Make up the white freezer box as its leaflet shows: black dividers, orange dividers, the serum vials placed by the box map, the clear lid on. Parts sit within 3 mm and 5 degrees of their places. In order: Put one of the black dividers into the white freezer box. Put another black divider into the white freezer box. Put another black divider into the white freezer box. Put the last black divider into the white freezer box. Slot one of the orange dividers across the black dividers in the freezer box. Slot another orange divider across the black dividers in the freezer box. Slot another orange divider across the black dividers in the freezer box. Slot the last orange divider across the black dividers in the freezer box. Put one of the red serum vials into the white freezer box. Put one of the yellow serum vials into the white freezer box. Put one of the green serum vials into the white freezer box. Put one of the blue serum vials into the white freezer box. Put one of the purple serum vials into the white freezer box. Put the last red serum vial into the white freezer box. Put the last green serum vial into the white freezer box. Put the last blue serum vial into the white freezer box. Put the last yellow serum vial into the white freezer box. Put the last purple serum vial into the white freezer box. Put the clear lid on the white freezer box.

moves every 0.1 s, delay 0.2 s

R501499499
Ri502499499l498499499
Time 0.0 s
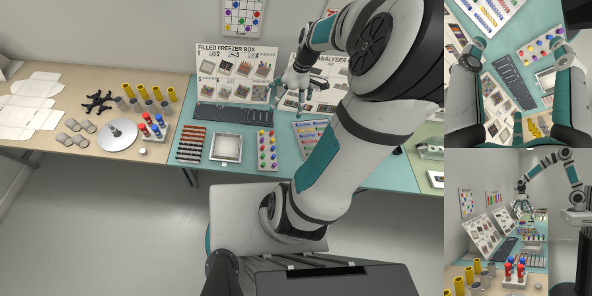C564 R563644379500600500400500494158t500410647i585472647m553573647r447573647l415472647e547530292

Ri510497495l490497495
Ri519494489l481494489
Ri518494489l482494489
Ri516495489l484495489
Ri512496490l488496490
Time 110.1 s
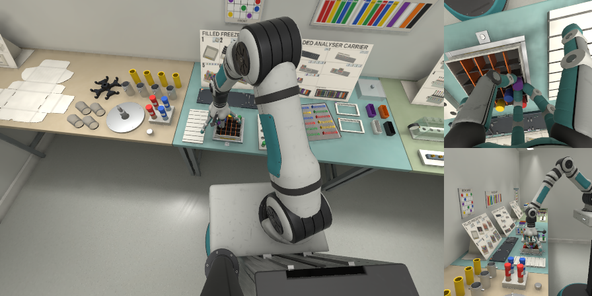C564 R493699387498600500468500595018t500482646i601467638m510513647r490513647l399467638e518556327

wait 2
Ri506498496m501502500r499501500l494498496
Ri508497494r499501500l492498494
Ri509497493l492497494
R501498499t500499500i506498495m501501500r499502500l494498495
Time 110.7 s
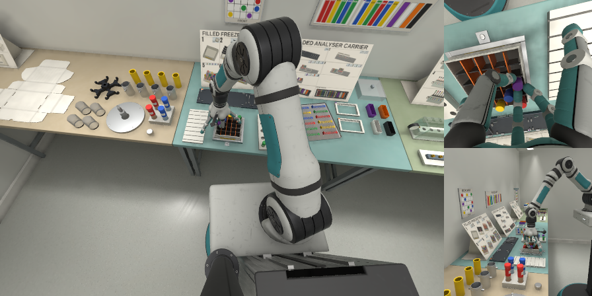C564 R493699387498600500468500595021t500481646i604466636m511515647r489515647l396466636e518556327

R501492499t500497500i504499496m502502500r499502500l496498496
R504485500501502500500r499502500l497499497
R519481503501505500500i502499498m501501500
R536482507500508500500
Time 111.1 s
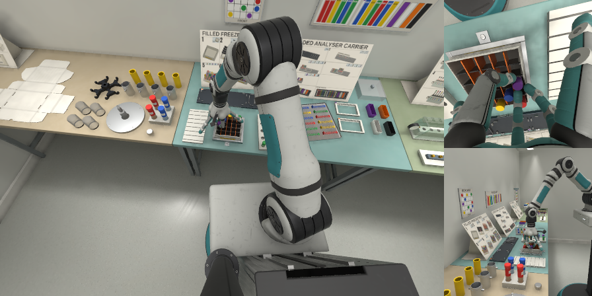C564 R494696387498600500469499595026t500479646i611464630m512517647r488517647l389464630e519555326

R548489510499508500500
R552496511500508500500
R553499511500508499500
R553499510500508499500
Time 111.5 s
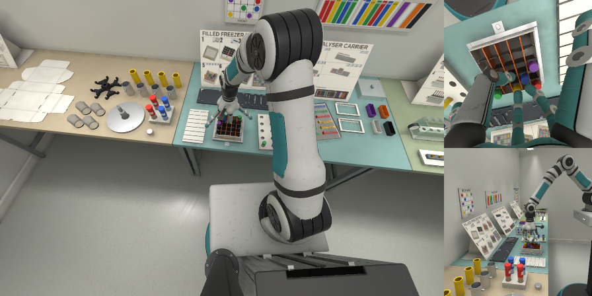C564 R511691391498600500480499598027t500478646i613463629m513517647r488517647l388463629e528552326

R553499510500509499500
R553499510500509499500
R553499511500508499500
R553500510500508500500
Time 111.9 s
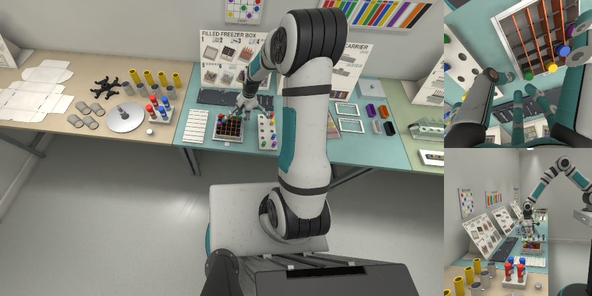C564 R534691396499600500493500600027t500478646i613463629m513517647r488517647l388463629e539552328

R552500510500508500500
R550500510500508499500
R543504509500507499500
R533508506500506499500
